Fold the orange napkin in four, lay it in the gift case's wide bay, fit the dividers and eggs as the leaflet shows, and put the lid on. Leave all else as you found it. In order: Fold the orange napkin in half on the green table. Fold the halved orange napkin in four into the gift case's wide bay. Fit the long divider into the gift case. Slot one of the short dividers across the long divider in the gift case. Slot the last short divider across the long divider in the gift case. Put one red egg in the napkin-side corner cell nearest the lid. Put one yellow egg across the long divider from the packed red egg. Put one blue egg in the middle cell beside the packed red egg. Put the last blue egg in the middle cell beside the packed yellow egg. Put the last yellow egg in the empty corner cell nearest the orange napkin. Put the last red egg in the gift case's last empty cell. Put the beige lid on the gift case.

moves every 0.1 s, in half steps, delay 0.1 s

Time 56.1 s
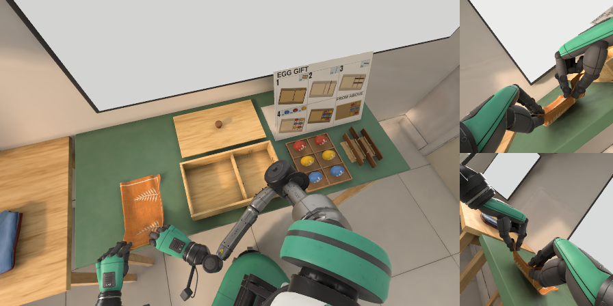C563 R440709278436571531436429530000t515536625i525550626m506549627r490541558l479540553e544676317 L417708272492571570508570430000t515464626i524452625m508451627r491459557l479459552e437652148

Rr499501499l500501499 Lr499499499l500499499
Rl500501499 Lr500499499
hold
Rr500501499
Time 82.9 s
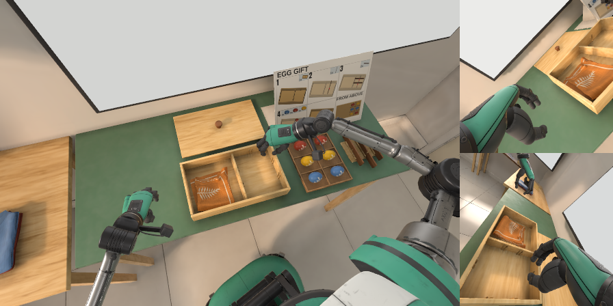C563 R542687348489599501401489500022t515529624i524566625m506565625r490540566l479539560e636636299 L437689294499600507502507400042t515482624i524425625m507425625r490460566l479461560e424651183

R566490510498482499500 L430490418494514498500
R537494505 L429490415494514498500
R513498502 L428490417494512498500
L428490417493512500500
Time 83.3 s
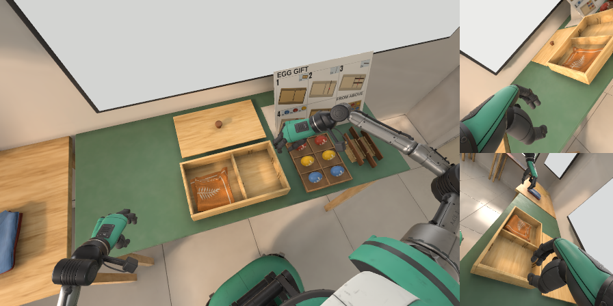C563 R551686350489599499401489492022t515528624i524565625m506565625r490540567l479539560e639633297 L424687278499600504493504400042t515482624i524425625m507425625r490460566l479461560e424645170

L430490418493514500500
R500498500 L439490426496512499500
L450492441496508499500
L472496467
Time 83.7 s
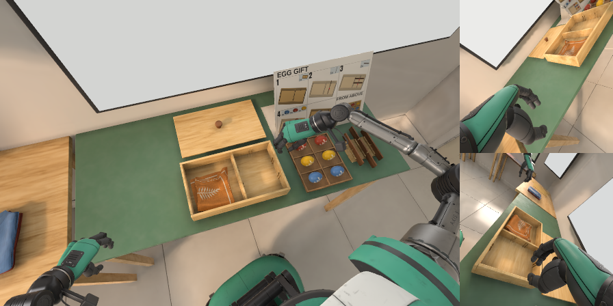C563 R551686350489599499401489493022t515528624i524565625m506565625r490540567l479539560e639633297 L411685261500600501484501401042t515482624i524425625m507425625r490460566l479461560e426637157

L491498489498502499500
hold
hold
R500500500 B500499499
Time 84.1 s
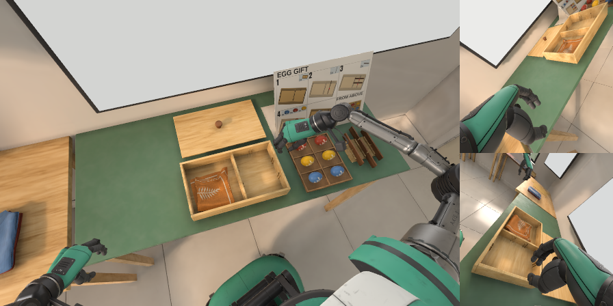C563 R551686350489599499401489493022t515528624i524565625m506565625r490540567l479539560e639633297 L408685258500600500482500402042t515482624i524425625m507425625r490460566l479461560e427636155

B501492492
B503480480
B506466467
B507454456
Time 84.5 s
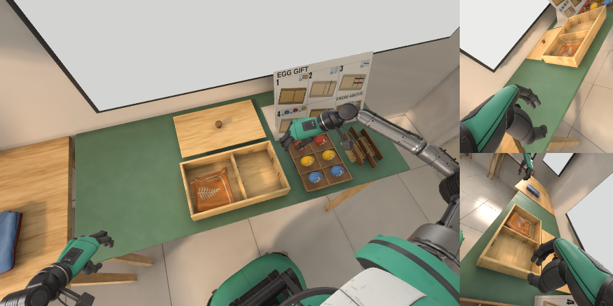C563 R560685352490599500401490496022t515528624i524565625m506565625r490540567l479539560e644634297 L414685267501600500478501402042t515482624i524425625m507425625r490460566l479461560e428636161

B507446448
B507443444
B507443444
B507447448
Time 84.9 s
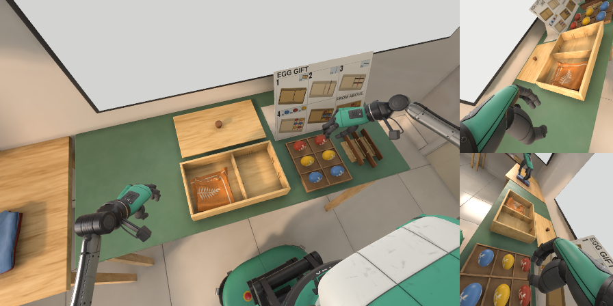C563 R602686365489599501401489512022t515528624i524565625m506565625r490540567l479539560e673634296 L444685303500600499463500407042t515482624i524425625m507425625r490460566l479461560e440636193

B506456457
B505468468
B503482482
hold
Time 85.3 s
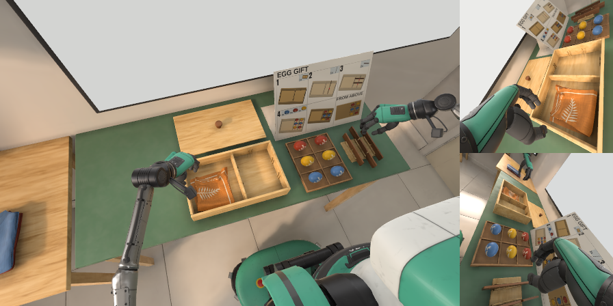C563 R634687369489599502404488524022t515528624i524565625m506565625r490540567l479539560e700633291 L470684326499600499453499412042t515482624i524425625m507425625r490460566l479461560e454636222

hold
hold
hold
hold
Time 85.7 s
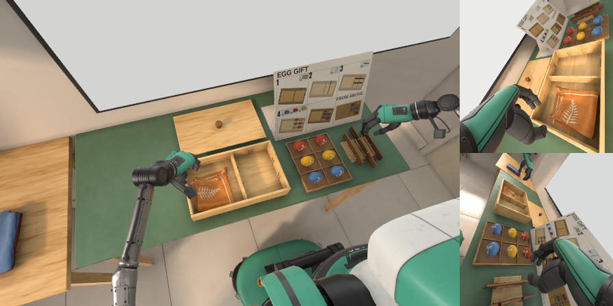C563 R632686368489599502403489524022t515528624i524565625m506565625r490540567l479539560e700633290 L468685325500600500453500412042t515482624i524425625m507425625r490460566l479461560e454636222

hold
hold
hold
R505508504500490500500
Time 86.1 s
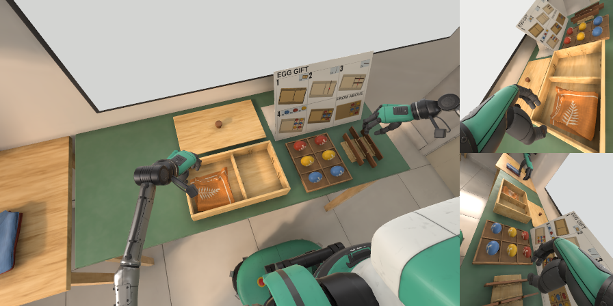C563 R633686368489599502403489524022t515528624i524565625m506565625r490540567l479539560e700633291 L469685325500600500453500412042t515482624i524425625m507425625r490460566l479461560e455636222

R516522511500478500500
R522530517500472500500
R522532517501468498500
R522532517501466498500
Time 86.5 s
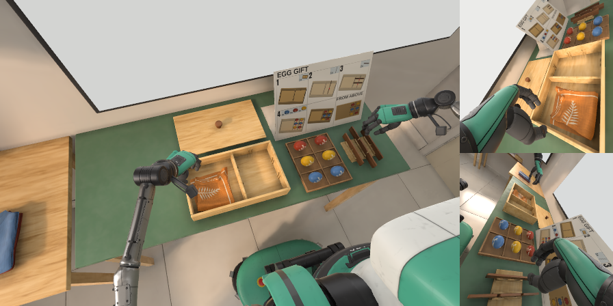C563 R636691370489599501401489508022t515528624i524565625m506565625r490540567l479539560e697637294 L469685325500600500453500412042t515482624i524425625m507425625r490460566l479461560e455636221

R520532516501466498500
R521534514500466500500
R519536514501468498500
R519542514501472498500
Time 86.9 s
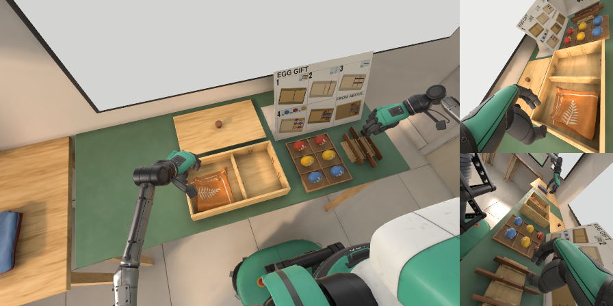C563 R640698374489599498402489482022t515528624i524565625m506565625r490540567l479539560e691644302 L469685325500600500453500412042t515482624i524425625m507425625r490460566l479461560e455636221

R516548511501476498500
R511550507
R503546503500496500500
R502528501
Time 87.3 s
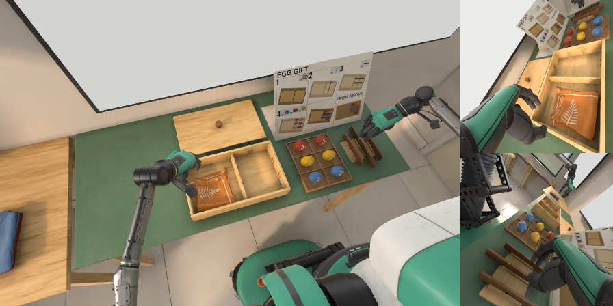C563 R643708376490599497405489469022t515528624i524565625m506565625r490540567l479539560e685649308 L469685325500600500453500412042t515482624i524425625m507425625r490460566l479461560e455636222

hold
R500500500
hold
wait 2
R502508484500506500500
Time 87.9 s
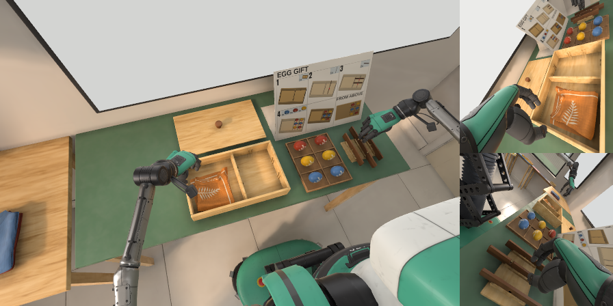C563 R643711375490599497405489469022t515528624i524565625m506565625r490540567l479539560e684650309 L469685325500600500453500412042t515482624i524425625m507425625r490460566l479461560e455636222

R504518470501510498500
R504530476
R502538492
R500540500
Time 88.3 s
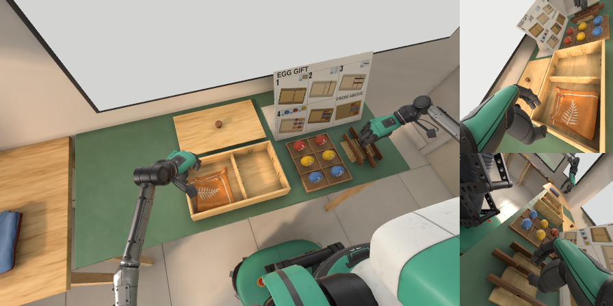C563 R644715371491600498404490473022t515528624i524565625m506565625r490540567l479539560e687651305 L469684325500600500453500412042t515482624i524425625m507425625r490460566l479461560e455636221

R499532502e492506506
R500518500
hold
R501500498500502500500
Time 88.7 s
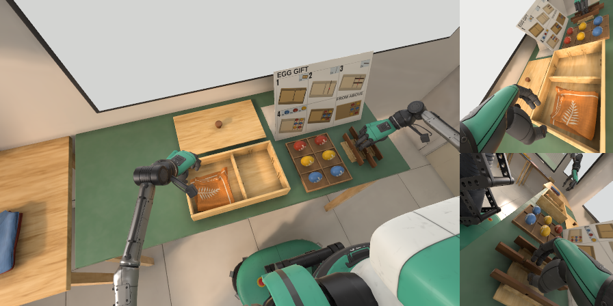C563 R644721372491600497404490473022t515528624i524565625m506565625r490540567l479539560e686652306 L469685325500600500453500412042t515482624i524425625m507425625r490460566l479461560e455636222

Rt500503500i500498500m500498500
Rt500505500i500496500m500496500
Ri500496500m500496500
Rt500504500i500496500m500496500
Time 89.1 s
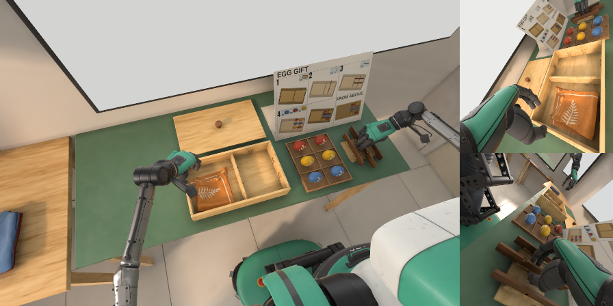C563 R644721372491600497404490474018t515531624i524564625m506564625r490540567l479539560e686652305 L469685325500600500453500412042t515482624i524425625m507425625r490460566l479461560e455636222

Rt500504500i500496500m500495500
Rt500504500i500496500
Rt500504500i500496500m500495500
Rt500504500i500495500m500495500
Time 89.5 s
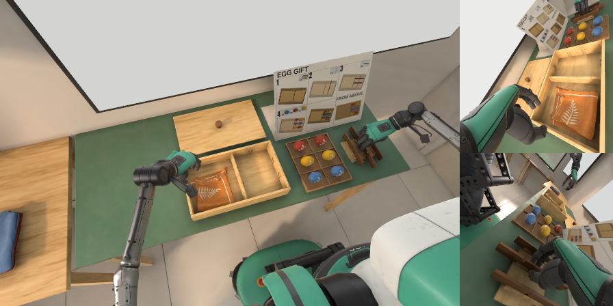C563 R644721372491600497404490474007t515536624i524558625m506558625r490540567l479539560e686652305 L469685325500600500453500412042t515482624i524425625m507425625r490460566l479461560e455636222

Rt500504500i500495500m500495500
Rt500499500i500495500m499500500
Rt500502499i500499499m500499499
Rt502518493i498493497m499492496r500500498l500500499
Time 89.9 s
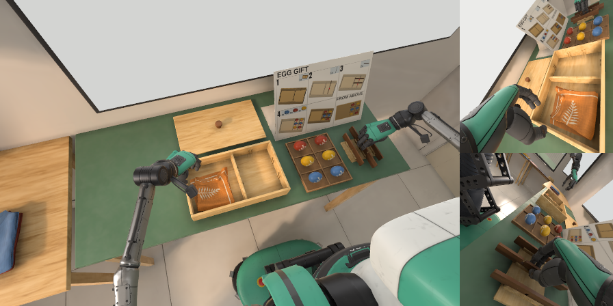C563 R644721372490600498404490474003t515537625i524554626m506555626r490540567l479539560e686652305 L469685325500600500453500412042t515482624i524425625m507425625r490460566l479461560e455636222

Rt504533485i497487494m499485492r500500497l501500497
Rt506540477i496481491m498481489
R500498500i495481490m499481488r500500497
R500488500t506537478i496480490m499480488r500500497l501500497
